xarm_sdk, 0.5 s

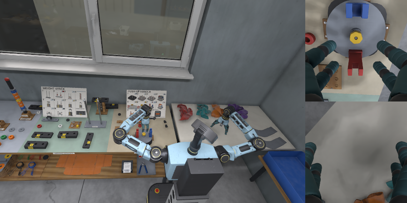R 378 -381 207, -1 0 -100, 65 76 -1, 112, tips 19 -66 131, 19 66 131, -19 66 131, -19 -66 131. L 427 286 151, -1 0 -100, -100 -7 1, 58, tips 19 38 131, 19 -37 131, -19 -36 131, -19 36 131. Base. Camera -508 393 1236, 76 -12 -64, -7 -99 10
right.set_servo_cartesian([378.1, -381.0, 207.2, -179.6, -0.1, 139.8])
right.set_gripper_position(850)
right.move_thumb(18.6, -65.9, 131.1)
right.move_index(18.6, 65.8, 131.2)
right.move_middle(-18.6, 65.8, 131.2)
right.move_ring(-18.6, -65.8, 131.2)
left.set_servo_cartesian([426.9, 285.7, 150.8, 179.7, -0.2, -85.8])
left.set_gripper_position(441)
left.move_thumb(18.8, 37.6, 131.0)
left.move_index(18.6, -36.5, 130.9)
left.move_middle(-18.6, -36.4, 131.4)
left.move_ring(-18.6, 36.3, 131.2)
base.move(0.0, 0.0, 0.0)

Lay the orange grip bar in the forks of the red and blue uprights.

right.set_servo_cartesian([378.2, -381.4, 206.9, -179.7, -0.2, 139.8])
right.move_thumb(18.6, -65.8, 131.2)
right.move_index(18.6, 65.7, 131.2)
right.move_middle(-18.6, 65.7, 131.2)
right.move_ring(-18.6, -65.7, 131.2)
left.set_servo_cartesian([428.8, 240.4, 145.6, 179.8, 6.1, -85.1])
left.set_gripper_position(450)
left.move_thumb(18.8, 38.1, 131.0)
left.move_index(18.6, -37.5, 130.9)
left.move_middle(-18.6, -37.4, 131.3)
left.move_ring(-18.6, 37.3, 131.1)
base.move(0.0, 0.1, 0.0)
